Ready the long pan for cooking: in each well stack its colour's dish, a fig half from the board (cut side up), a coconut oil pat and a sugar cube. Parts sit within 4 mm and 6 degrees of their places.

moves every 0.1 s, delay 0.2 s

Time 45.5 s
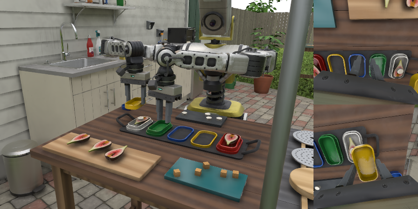C519 R490582490500600500408500539057e451531550 L513584444494600494429500571027e588537456

R552500464499502499500 L505499452490515512500
R552500464499502499500e532493448 L505499452491514513500e526506489
R552500463499502500500e537494450 L505499453492514513500e524507492
R552500463499503500500e541496454 L505499454493515513500e520510493
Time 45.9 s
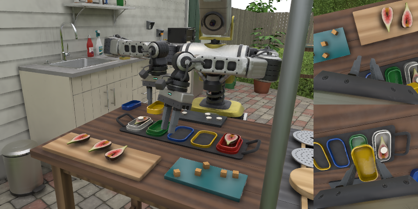C519 R516582472500600501409500542057e462528525 L515584419470594483449500586027e599539451

R552502464e545498458 L504499454493515514500
R549510466499502500500e546503463 L504504456494514514500
R545518469499502500500e544509469 L504509461495513513500
R535522474 L503510469496510510500
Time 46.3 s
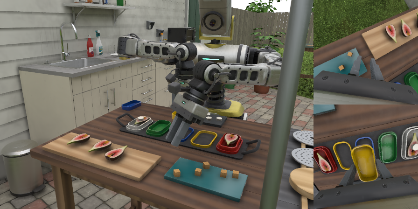C519 R539585457499600500411499546057e482528506 L517585400448584484469499595027e605545449

R525521481500501500500 L502508477497508507500
R513514489 L501505487498505504500
R505506495 L500502495499502502500
R501502498499500499500
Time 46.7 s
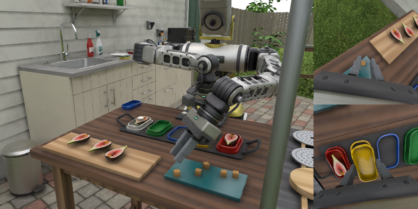C519 R548592450499600501412499547057e495533498 L518588391439578487479500598027e603549450

hold
hold
hold
hold
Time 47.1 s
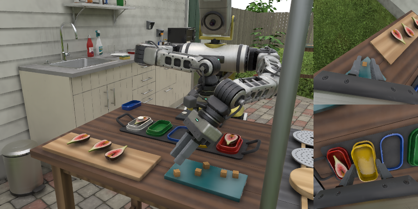C519 R549592449500600500412500547057e495533498 L518588391438578487479500598027e602549450

R500506501 L500509501500499500500
R500512501 L501517502500498500500
R500514500 L501521502500498500500
R500513500 L500518501500498500500
R500510500 L500514501
